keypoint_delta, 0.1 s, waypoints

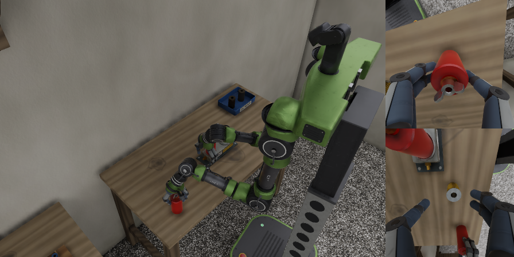R 45 1326 1125, 0 100 1, 74 0 -68, 77, tips 0 -48 146, 12 47 146, -12 47 147. L -107 1397 904, 0 100 0, -91 0 -41, 49, tips 0 34 145, 12 -33 146, -12 -32 146. Base. Camera 2304, -1 70 71, 100 2 0

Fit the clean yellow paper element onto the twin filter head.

R492539473491500498505500500t500499500i500499500m500500500 L500499500514501507487501494t500480496i500517496m500519495 B500500500
